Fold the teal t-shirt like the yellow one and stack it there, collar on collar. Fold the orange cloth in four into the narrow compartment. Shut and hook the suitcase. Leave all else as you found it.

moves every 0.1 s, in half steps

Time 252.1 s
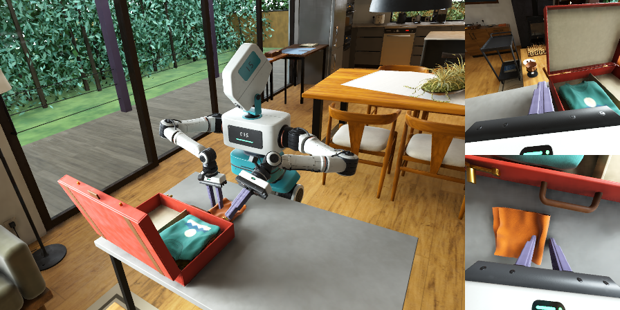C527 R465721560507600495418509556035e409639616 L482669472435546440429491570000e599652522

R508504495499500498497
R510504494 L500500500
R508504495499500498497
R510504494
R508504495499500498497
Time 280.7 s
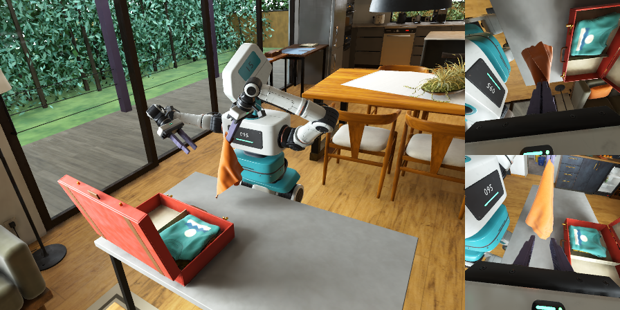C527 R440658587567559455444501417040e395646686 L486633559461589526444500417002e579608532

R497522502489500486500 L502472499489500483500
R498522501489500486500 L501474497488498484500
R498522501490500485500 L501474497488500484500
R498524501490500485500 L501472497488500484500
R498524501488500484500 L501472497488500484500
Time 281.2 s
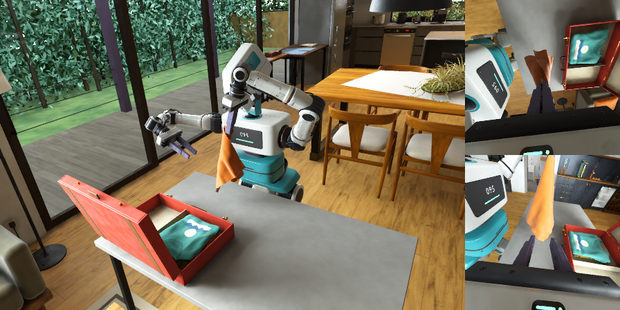C527 R440664587575544450444500417040e397651694 L486625558476596516444500417002e568598539

R498524501488500484500 L501474497488500484500
R500526500490500485500 L501474497489500483500
R500524500491500486500 L499474498490500485500
R501522502490500488500 L500478500490500488500
R500516500492500491500 L500482500492500491500e476482529
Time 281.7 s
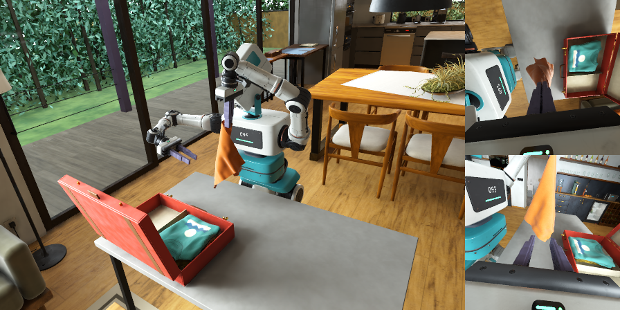C527 R439671588579528446444500417040e399654698 L486618558490599506444500417002e556592547

R500512500496500493500 L500486500496500493500e484484524
L500494500498500497500
hold
hold
hold
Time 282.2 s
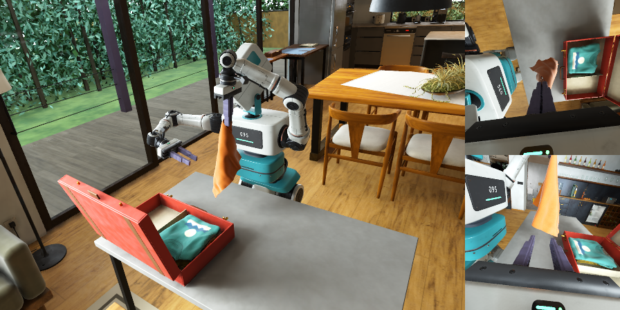C527 R439672588580526446444500417040e399655698 L486617558492600505444500417002e554590550

hold
hold
hold
hold
hold
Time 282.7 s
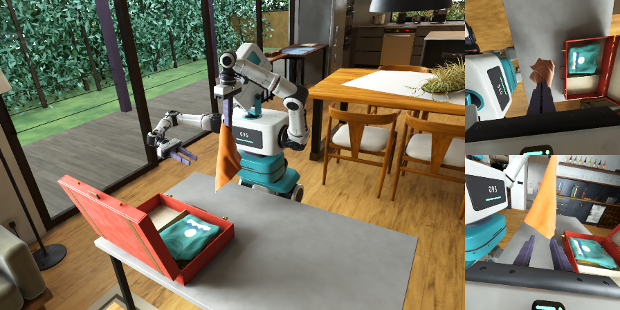C527 R439672588580526446444500417040e399655698 L486617558492600505444500417002e554590550

hold
hold
hold
hold
hold
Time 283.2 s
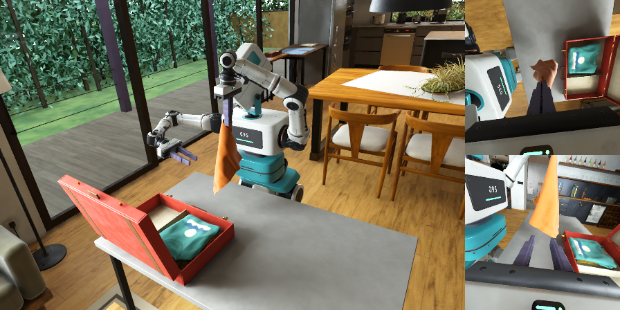C527 R439672588580526446444500417040e399655698 L486617558492600505444500417002e554590550

hold
hold
hold
hold
hold
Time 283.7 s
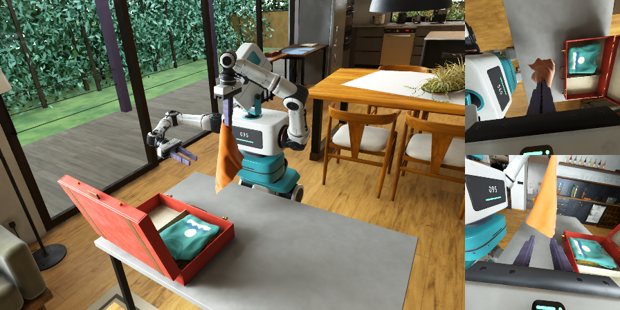C527 R439672588580526446444500417040e399655698 L486617558492600505444500417002e554590550

hold
hold
hold
hold
hold
